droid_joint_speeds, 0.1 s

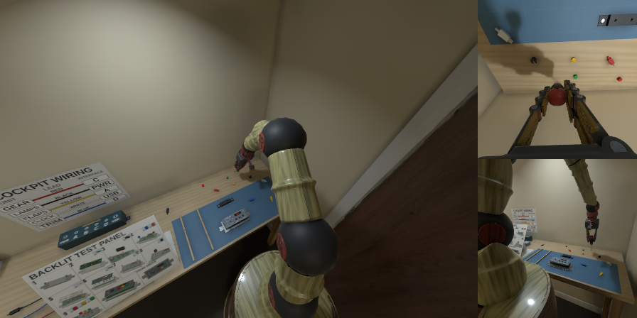R joints 16 15 37 85 19 24 -36, 685 -155 995, 37 3 -93, -7 100 0, 31. Torso joints 277. Base. Camera 50 155 1772, 64 -30 -71, -43 -90 0

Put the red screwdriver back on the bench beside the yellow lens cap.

[0.02, 0.08, -0.02, 0.02, -0.17, 0.16, 0.14, 0.83, 0.000, 0.000, 0.000, 0.00]
